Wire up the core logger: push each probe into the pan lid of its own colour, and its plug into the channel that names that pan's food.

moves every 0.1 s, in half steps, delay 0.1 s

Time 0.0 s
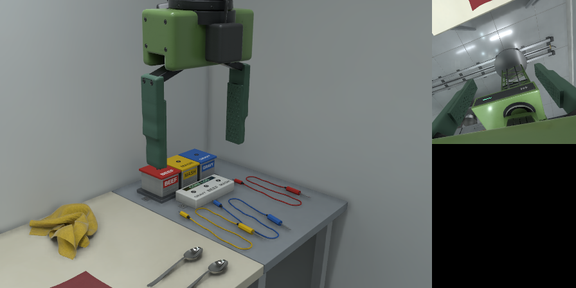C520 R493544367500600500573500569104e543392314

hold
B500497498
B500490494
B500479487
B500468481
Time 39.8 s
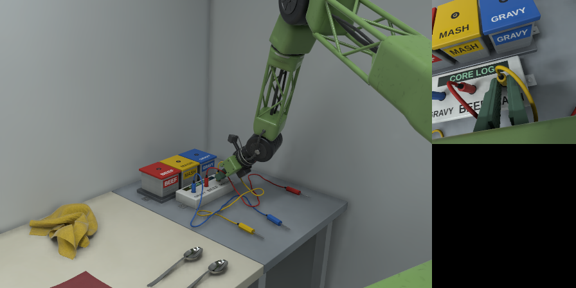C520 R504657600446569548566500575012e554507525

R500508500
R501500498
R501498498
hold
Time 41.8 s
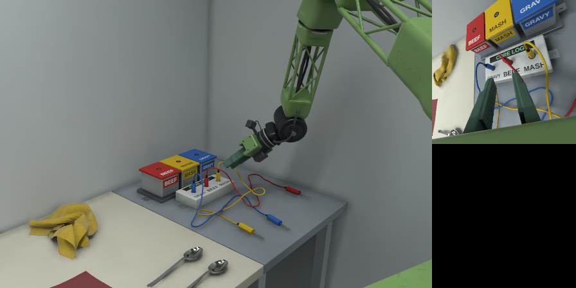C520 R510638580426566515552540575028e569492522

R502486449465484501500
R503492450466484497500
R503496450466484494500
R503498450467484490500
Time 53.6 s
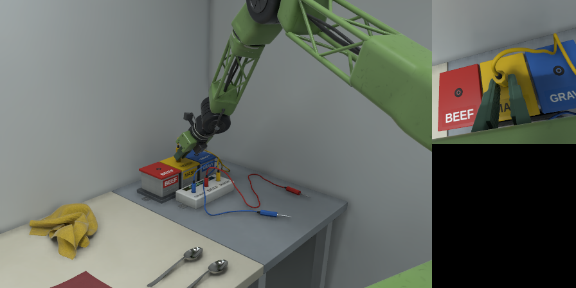C520 R471643609451576543566500575015e535507516

R501498498
R501498498
hold
hold
R501498498498500499516
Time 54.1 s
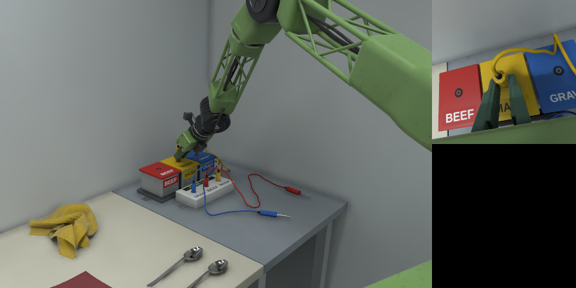C520 R471643609451576543566500575015e535506516

hold
hold
hold
R505492494
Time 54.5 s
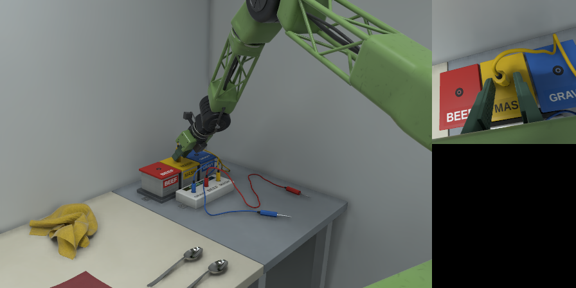C520 R471643609452577542566500575032e535506516

R516474485
R529452472499494502500
R539436460493488505500
R545432454489482504500
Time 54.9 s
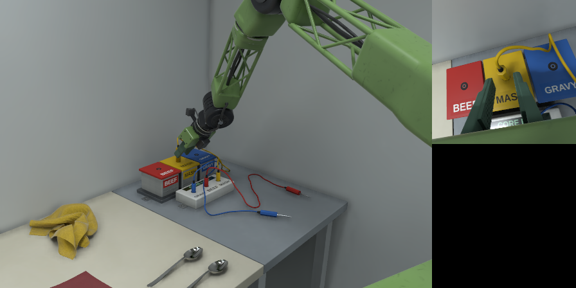C520 R474638606451577541565501576032e537499514

R546440450485478503500
R544452448482478500500
R551466444477478496500
R556474440475476492500
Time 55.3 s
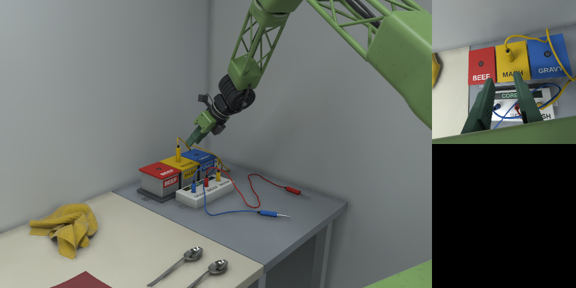C520 R483625596444579526553510584032e547485512

R561486439473478485500
R563494438473480482500
R563500438474480478500
R565504443475482474500
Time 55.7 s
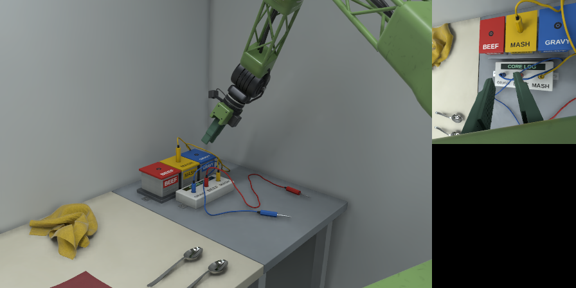C520 R496621583450586503541521589032e554478510

R563506448478484470500
R559510450479486469500
R555516455480486467500
R551520459483488467500
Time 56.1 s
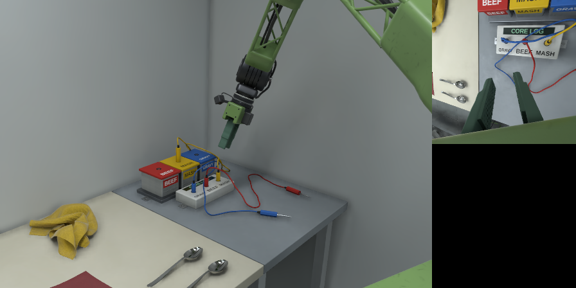C520 R509622571468593484536528589032e556476510

R550520464487488466500
R547522467489488464503
R542524470490488462500
R541528474491488461500
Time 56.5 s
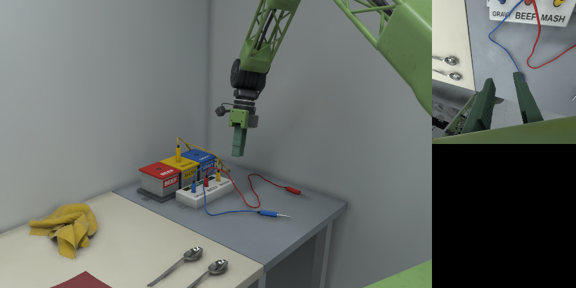C520 R519626563493596473535528590034e552478509

R539528476493488462500
R537530479496488462500
R534530482498488462500
R533532483500488463503
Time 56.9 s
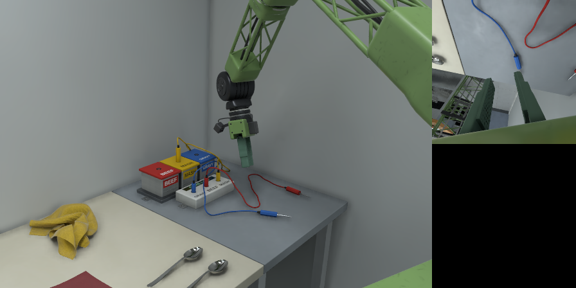C520 R528631558521593469534523591035e545484510

R533534486500488463503
R530534486501488462500
R529534488503486463500
R528532489504486464500
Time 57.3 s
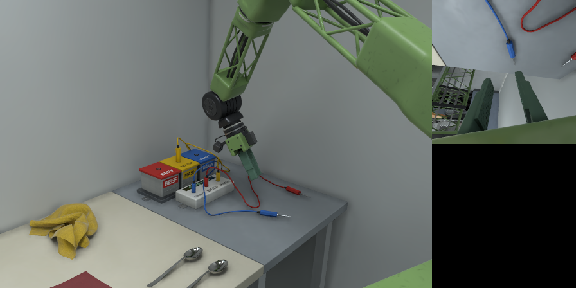C520 R535638554547583472531514594038e536493511

R526530491506486466500
R522528493506486468500
R516522493505488475500
R514514496504490483500
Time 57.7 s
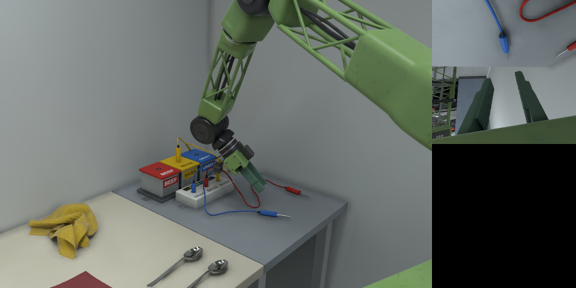C520 R540645552569570481523504597038e527503511

R507506498503494490500
R501502498
hold
hold
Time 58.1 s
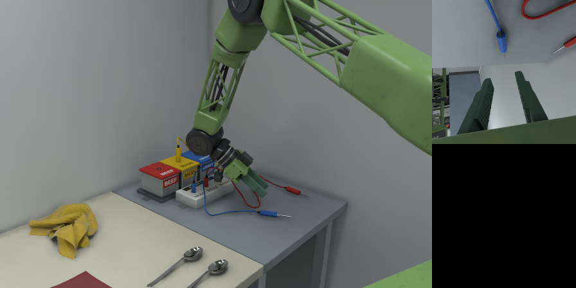C520 R542646552575564486519500598038e524506510

R510522501500504500496
R520546501500508500489
R527568505497510500500
R526574504500510500500
